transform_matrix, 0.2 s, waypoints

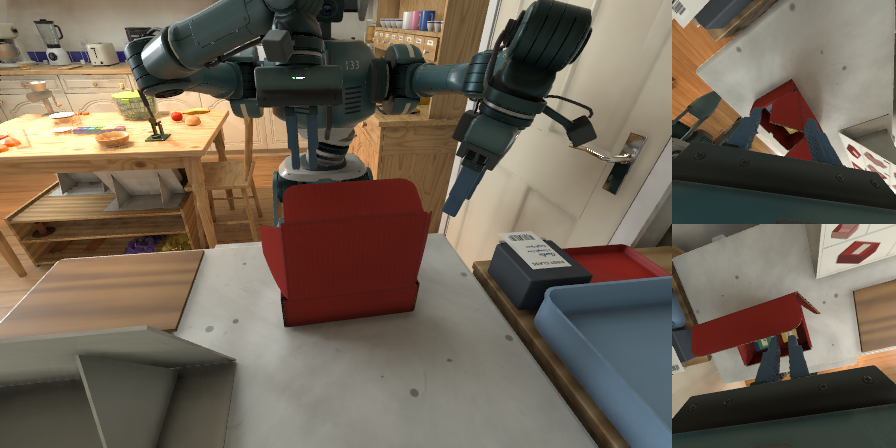R 544 -75 276, 24 1 -97, -3 -100 -2, 13. L 596 147 230, -11 -19 -98, 74 -67 5, 60. Base. Camera 981 -83 448, -83 10 -54, 12 99 1
right matrix: 0.970 -0.033 0.239 0.544 -0.036 -0.999 0.009 -0.075 0.238 -0.017 -0.971 0.276; gripper: 0.013
left matrix: 0.668 0.737 -0.109 0.596 0.713 -0.675 -0.189 0.147 -0.213 0.048 -0.976 0.230; gripper: 0.060
base: 0.000 0.000 0.000

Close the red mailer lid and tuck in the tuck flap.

right matrix: 0.965 -0.163 0.207 0.557 -0.168 -0.986 0.006 -0.097 0.203 -0.041 -0.978 0.283; gripper: 0.027
left matrix: 0.667 0.737 -0.109 0.596 0.714 -0.675 -0.189 0.147 -0.213 0.048 -0.976 0.230
